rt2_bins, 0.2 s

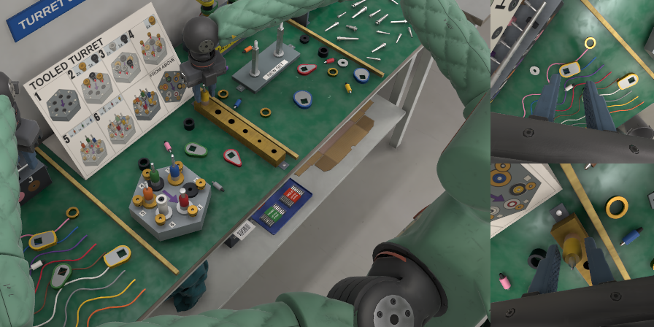R 803 20 64, 0 0 -100, -21 -98 0, 31. L 785 512 232, 0 0 -100, -82 -57 0, 29. Base. Camera -23 643 1198, 42 -40 -82, -67 -74 2

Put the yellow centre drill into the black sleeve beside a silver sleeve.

0 128 128 128 128 128 128 255 128 128 128 128 128 128 187 128 128 128
